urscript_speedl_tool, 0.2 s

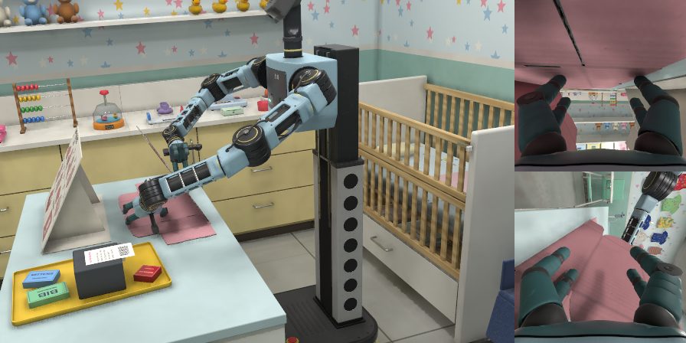R -290 552 1726, 27 23 -94, 6 -97 -22, 81, tips 19 -49 131, 19 48 131, -19 49 131, -19 -43 131. L -390 633 1508, -34 56 75, -91 1 -41, 92, tips 18 54 132, 19 -54 131, -19 -54 131, -19 54 131. Base. Camera 1481, -2 32 95, 100 5 0

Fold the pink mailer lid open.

speedl(in_tool([-0.055, -0.037, 0.027, 0.25, -0.01, -0.01]), a=5) # right
rq_move(69) # right
set_thumb([0.000, 0.000, 0.000]) # right
set_index([0.000, 0.000, 0.000]) # right
set_middle([0.000, 0.000, 0.000]) # right
set_ring([0.000, -0.007, -0.002]) # right
speedl(in_tool([0.000, 0.000, 0.000, 0.00, 0.00, 0.00]), a=5) # left
rq_move(37) # left
set_thumb([0.000, 0.000, 0.000]) # left
set_index([0.000, 0.000, 0.000]) # left
set_middle([0.000, 0.000, 0.000]) # left
set_ring([0.000, 0.000, 0.000]) # left
set_base([0.000, 0.000, 0.00])
